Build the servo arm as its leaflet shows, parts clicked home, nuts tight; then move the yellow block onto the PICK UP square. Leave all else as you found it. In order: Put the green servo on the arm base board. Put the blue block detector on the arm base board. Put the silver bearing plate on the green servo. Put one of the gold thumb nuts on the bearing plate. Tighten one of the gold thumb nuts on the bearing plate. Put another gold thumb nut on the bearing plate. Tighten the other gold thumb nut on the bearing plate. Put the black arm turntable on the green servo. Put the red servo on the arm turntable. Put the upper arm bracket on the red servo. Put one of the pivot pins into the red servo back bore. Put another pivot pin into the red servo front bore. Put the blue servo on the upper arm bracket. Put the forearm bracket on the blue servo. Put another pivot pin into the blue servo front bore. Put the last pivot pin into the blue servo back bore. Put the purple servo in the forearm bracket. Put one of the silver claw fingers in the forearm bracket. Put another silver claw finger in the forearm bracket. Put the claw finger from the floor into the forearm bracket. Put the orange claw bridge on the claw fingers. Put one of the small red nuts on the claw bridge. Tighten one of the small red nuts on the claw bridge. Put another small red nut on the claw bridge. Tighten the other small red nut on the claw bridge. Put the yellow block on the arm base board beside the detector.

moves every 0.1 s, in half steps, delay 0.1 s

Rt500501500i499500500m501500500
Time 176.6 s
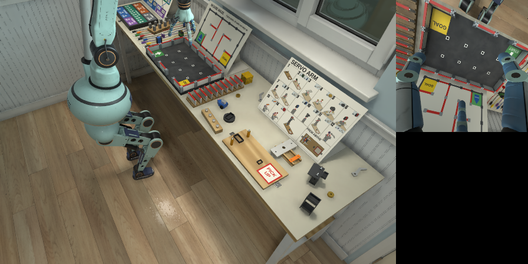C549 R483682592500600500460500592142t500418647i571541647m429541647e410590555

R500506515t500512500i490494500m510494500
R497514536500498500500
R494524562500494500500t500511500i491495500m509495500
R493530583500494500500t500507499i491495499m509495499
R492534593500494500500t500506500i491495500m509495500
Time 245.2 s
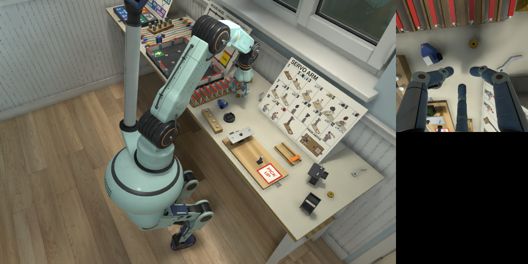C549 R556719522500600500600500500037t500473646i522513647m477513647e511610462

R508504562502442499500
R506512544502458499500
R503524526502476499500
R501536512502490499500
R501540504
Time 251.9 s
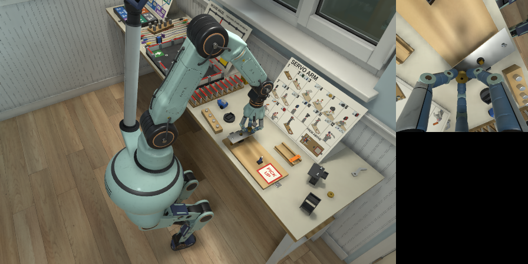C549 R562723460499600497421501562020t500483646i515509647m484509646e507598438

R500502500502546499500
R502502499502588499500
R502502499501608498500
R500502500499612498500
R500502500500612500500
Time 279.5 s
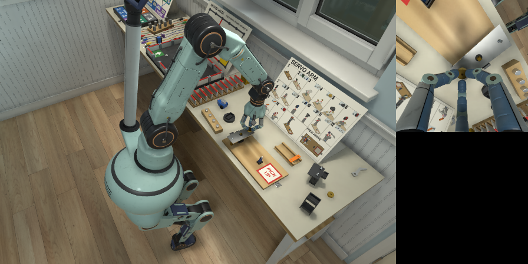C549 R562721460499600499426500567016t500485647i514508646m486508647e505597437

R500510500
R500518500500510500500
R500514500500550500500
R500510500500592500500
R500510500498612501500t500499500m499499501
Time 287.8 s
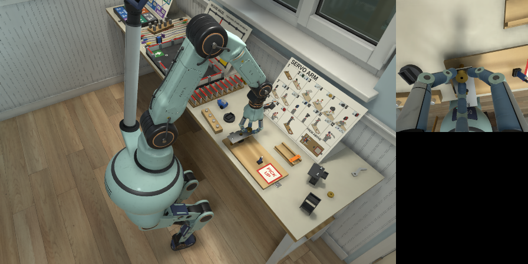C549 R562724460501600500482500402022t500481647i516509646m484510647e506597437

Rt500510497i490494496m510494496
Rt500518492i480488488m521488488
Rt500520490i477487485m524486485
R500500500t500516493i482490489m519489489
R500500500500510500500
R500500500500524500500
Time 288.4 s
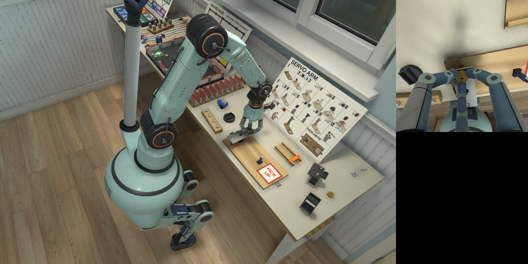C549 R562724460501600500483500402018t500483646i514508646m485508646e506597437

R500500500500540500500
R500500500500556500500
R500500500500566500500
R500500500500568500500i479494489m516485489
R500500500500560500500t500515492i477496488m515482488
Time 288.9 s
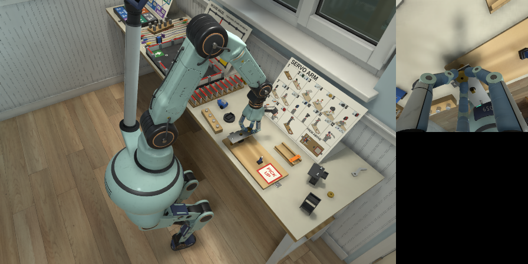C549 R562724461501600500444500417018t500484646i517504645m488512646e506597437

R500498500498544501500t500517490i473497486m516479486
R500498500498528501500t500519489i470498484m517475484
Rt500520489i468499483m517473483
Rt500510495i483498492m510486492
Rt500499500i500501500m500499500
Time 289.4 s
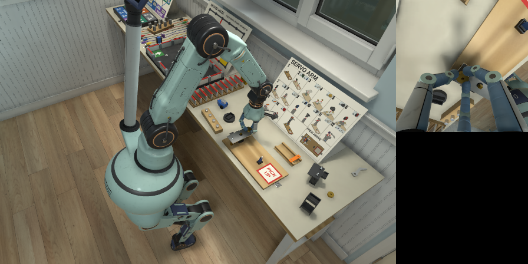C549 R562724461500600499419500441018t500484646i517501645m491515645e507598437

Rt500497500i502502500m498500500
Rt500496500i503503500m495501500
Rt500495500i504506500m492500500
Rt500494500i504507501m491500501
Rt500496500i502509501m492497501
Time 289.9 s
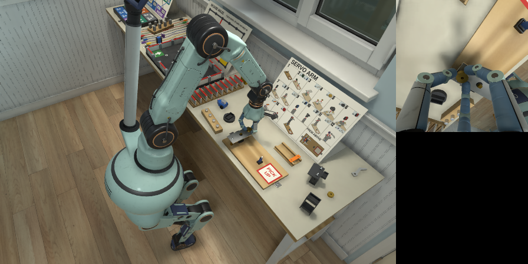C549 R562724461500600499419500442025t500480646i520503645m487516645e506598437

Ri500506501m495497501
Rt500500501i499504501m497497501
hold
hold
Rm500499500
hold
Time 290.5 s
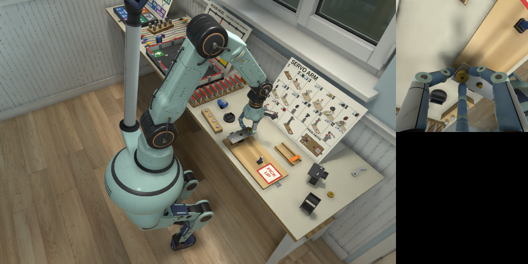C549 R562724461500600499419500442033t500476647i522512647m479513647e506598437

hold
R499482498i500501500
R499464498
R503456497500496500500
R510460491500488500500t500497500i502501500m498501500
R525476477500474500500
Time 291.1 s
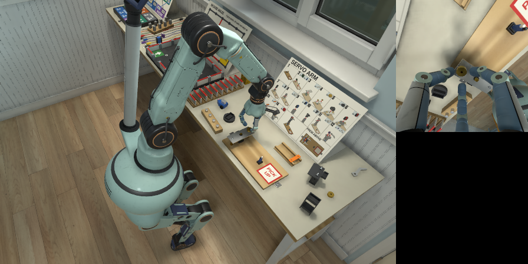C549 R562716460501600499420500440033t500476647i522512647m479512647e503595436

R538492463500458500500
R552498449500442500500
R562500438500432500500
R565500435500428500500
R565500435499426498500
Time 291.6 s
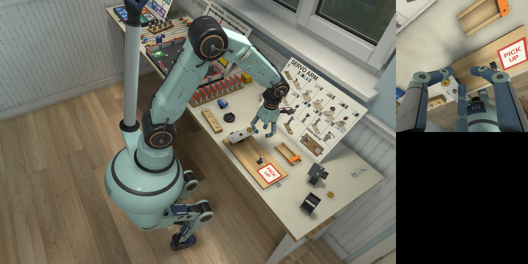C549 R575714447500600500458500409038t500473647i523513647m477513647e507597433

R565500435499426498500
R563498435500426500500
R565498435499426498500
R567500434499426498500
R563500435499426498500
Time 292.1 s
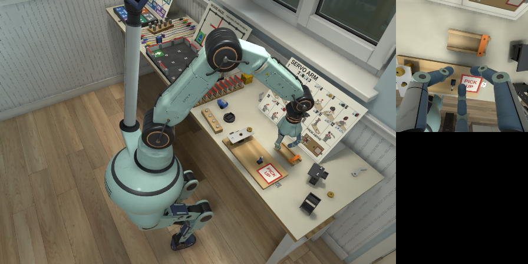C549 R592714431501600501520500402038t500473647i523513647m477513647e518603429

R565500435499426498500
R566500437499426498500
R566500437500426500500
R565500435499426498500
R565500435499426498500
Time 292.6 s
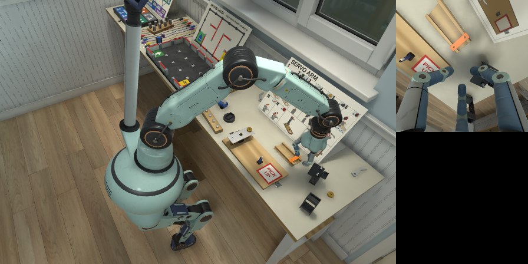C549 R612714412500600501582501443038t500473647i523513647m477513647e531614421

R565498435499426498500
R565500435499426498500
R565500435499426498500
R562502438499430498500
R554506446499440498500
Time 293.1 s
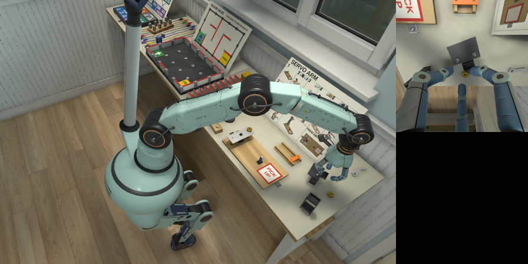C549 R629714394500600501600500509038t500473647i523513647m477513647e545631411

R542514457499454498500
R527536476499470498500
R513558488500486500500
R505560497498494501500
R502550499
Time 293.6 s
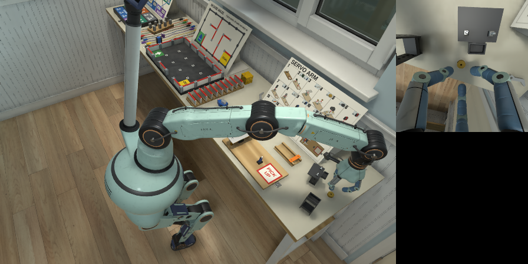C549 R637723386499600501592501540038t500473647i523513647m477513647e553651404

R500526500499500498500
R500508500
R500500500
hold
hold
R500514500
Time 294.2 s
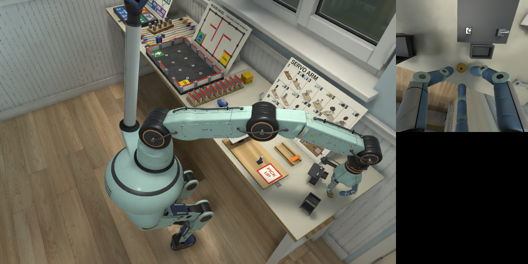C549 R638728386500600501592500540038t500473647i523513647m477513647e554653404

R500528500
R500536500
R498536501
R498528501
R500518500
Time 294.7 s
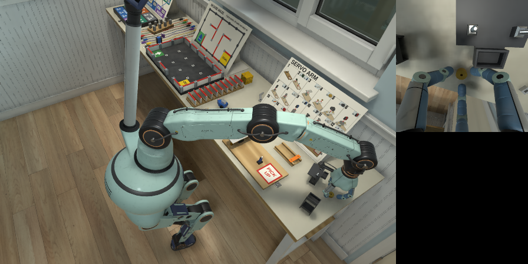C549 R637736386499600501592500540038t500473647i523513647m477513647e554655404

R502508499
hold
hold
Rt500507500i495497500m505497500
Rt500513500i489494500m511494500
Rm510494500
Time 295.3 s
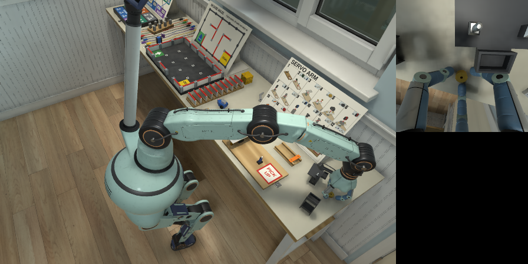C549 R637737386500600501592500540033t500476647i522512647m479512647e555656404

Rt500504498i495498498m505497498
Rt500506497i492496496m508495496
R500502500
Rt500507498
Ri492495497m508496497
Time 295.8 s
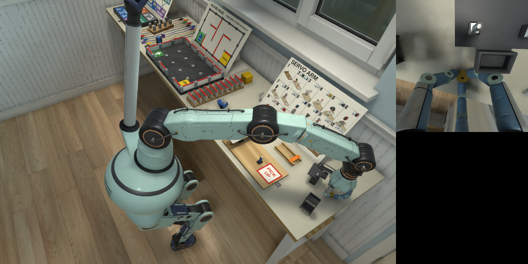C549 R637738386500600501592500540020t500483646i516509646m484509647e555656404

hold
hold
hold
R500480500
R498458501
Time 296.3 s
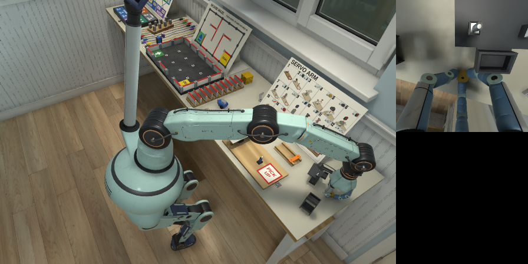C549 R637737386499600501592500540019t500483647i516509647m485509647e555656404

R498434501
R496422501500498500500
R484422510500486500500
R466432522501472502500
R444454538501454502500
